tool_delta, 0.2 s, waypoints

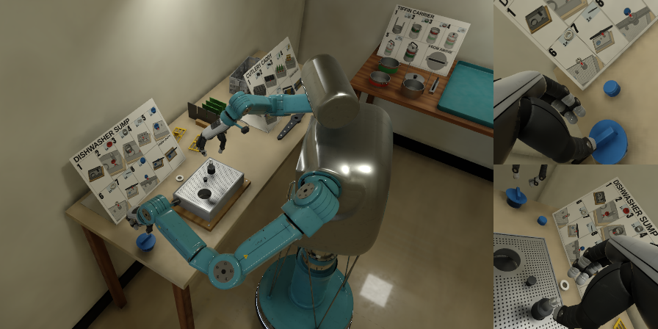R -90 1051 1099, -1 100 -4, -98 -2 -19, 43, tips 15 18 124, 24 76 125, 6 76 125. L -310 1134 798, 0 100 -1, 84 -1 -55, 30, tips 15 -24 124, 24 -69 125, 7 -69 125. Base. Camera 1241, 3 71 70, 100 -4 0

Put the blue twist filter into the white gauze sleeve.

R418420531502497480527t500486500i500513500m500513500 L500500499500501501499t500500500i500501500m500500500 B500500500
